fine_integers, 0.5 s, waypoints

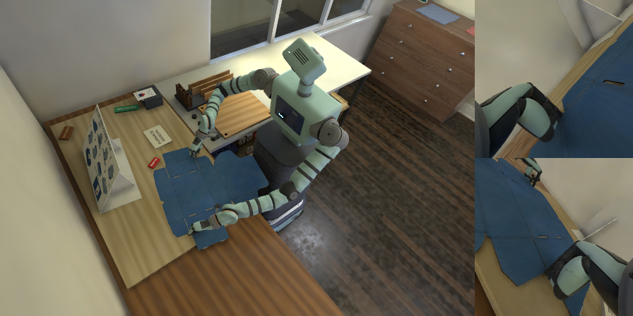R 494 -228 823, 12 4 -99, 95 28 12, 0, tips 18 37 67, 15 38 104, 5 37 62. L 738 136 822, 50 -12 -86, -83 20 -52, 0, tips 18 -37 68, 15 -39 104, 5 -36 62. Base. Camera 956 600 2050, -42 -45 -79, -80 59 9
49443,-22778,82252,18313,24595,1561,0,1779,3692,6741,1498,3806,10391,523,3653,6229,73750,13646,82164,-16938,21602,-5989,0,1770,-3685,6765,1487,-3885,10409,471,-3647,6241,0,0,0

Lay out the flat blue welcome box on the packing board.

49483,-23006,82111,18324,24606,1622,0,1785,3701,6804,1384,4147,10485,565,3686,6265,73684,13284,82107,-16920,21618,-5959,0,1841,-3770,6838,1383,-4013,10419,469,-3649,6235,-233,1914,-3
